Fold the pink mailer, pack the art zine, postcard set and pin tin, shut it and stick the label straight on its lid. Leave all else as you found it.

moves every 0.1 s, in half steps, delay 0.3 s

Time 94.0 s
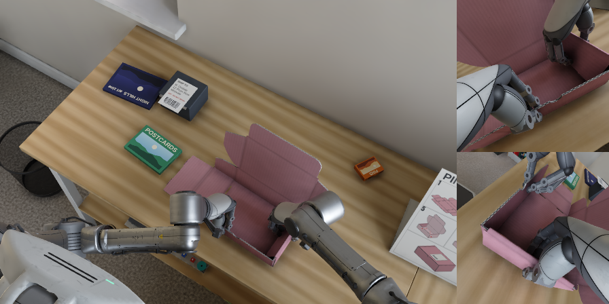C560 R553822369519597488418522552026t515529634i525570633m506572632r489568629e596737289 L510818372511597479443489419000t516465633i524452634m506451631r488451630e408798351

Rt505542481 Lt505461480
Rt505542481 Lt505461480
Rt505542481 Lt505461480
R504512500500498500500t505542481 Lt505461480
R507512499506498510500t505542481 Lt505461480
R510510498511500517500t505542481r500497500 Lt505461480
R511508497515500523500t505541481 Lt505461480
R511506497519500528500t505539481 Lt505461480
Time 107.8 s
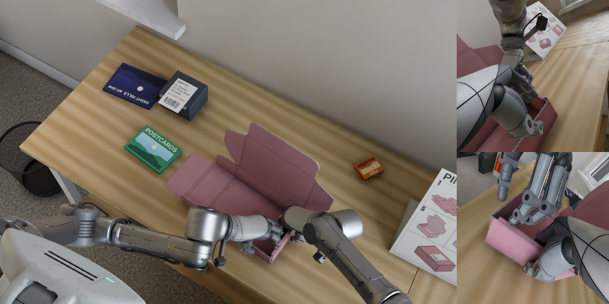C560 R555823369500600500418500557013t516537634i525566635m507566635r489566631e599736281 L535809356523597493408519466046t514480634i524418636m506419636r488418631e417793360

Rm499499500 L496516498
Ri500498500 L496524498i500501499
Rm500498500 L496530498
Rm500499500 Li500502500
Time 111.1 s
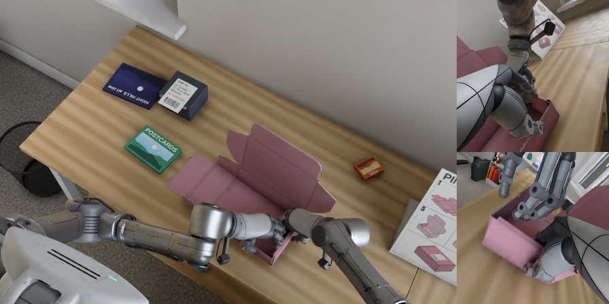C560 R556823369491599506419490558013t516537635i525565635m506565636r489566631e599738276 L537807355521598492407517467046t514480634i525419636m506419636r488418631e420791362

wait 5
Rm499498499
hold
Rt500502499
hold
hold
hold
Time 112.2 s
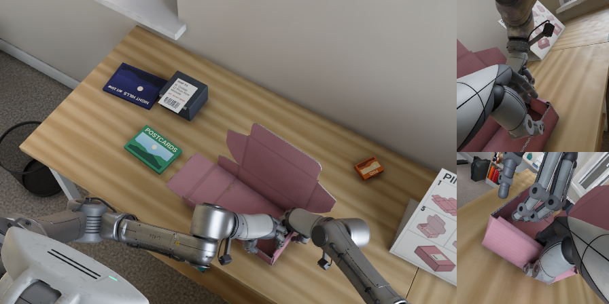C560 R556823369491599506419489558013t516536634i525565635m506565635r489566631e599738276 L537807355521598492407517467046t514480634i525419636m506419636r488418631e421791362

hold
hold
R496498500t500502500m500499500
R494496499
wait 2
R498498499
R498498499502500501500
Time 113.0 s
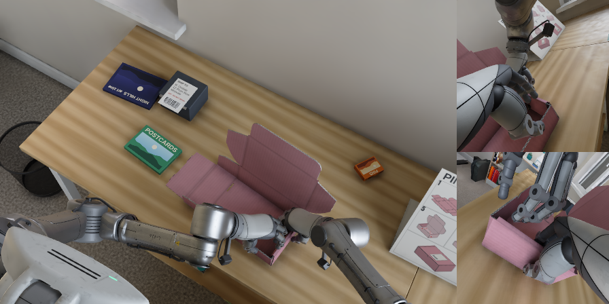C560 R555822369491599506419490558014t516535634i525565635m506565635r489566631e599738276 L537807355521598492407517467046t514480634i525419636m506419636r488418631e421791362

R499498497504500505500
R499498497507502508500t501503500
R499500497506502510500
R499500497505500507500
R498500499
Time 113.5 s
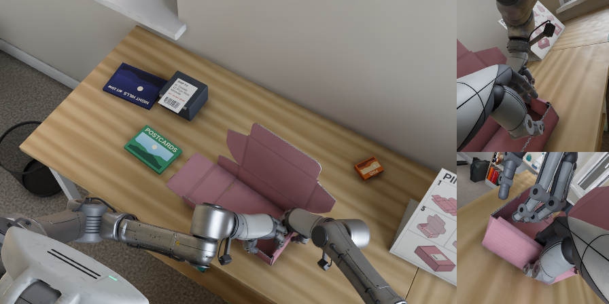C560 R555823369489599508420486558013t516535634i525565635m506565635r489566631e599739274 L537807355521598492407517467046t514480634i525419636m506419636r488418631e421791362

Rt501503499i500499500
hold
hold
Rm501499499
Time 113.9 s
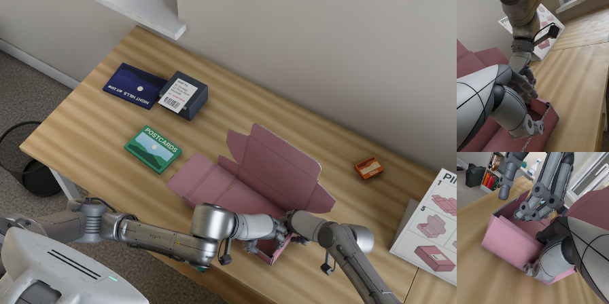C560 R555823369485598511421481558013t516536635i525565636m506565635r489566631e599741273 L537807355521598492407517467046t514480634i525419636m506419636r488418631e421791362

hold
hold
Ri500499499
hold
Rm499499500
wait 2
Rt501506500i499492499m500493500r500496500
Rt501509499m500491500
Rt502512499i500492499m500491500
Rt502512498i500492499m500492499
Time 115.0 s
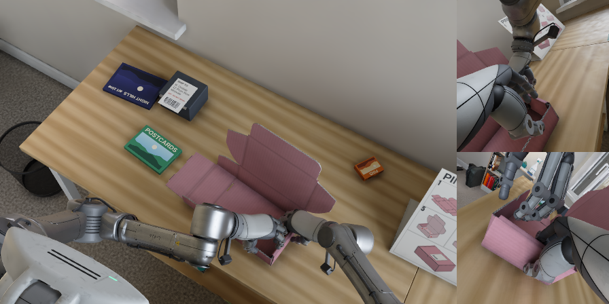C560 R555823369485598511421481558011t516536635i525564635m506564635r489565631e599741273 L537807355521598492407517467046t514480634i525419636m506419636r488418631e421791362

Rt502513497i499494500m499494498
Rt503514495i498495499m499497496
hold
hold
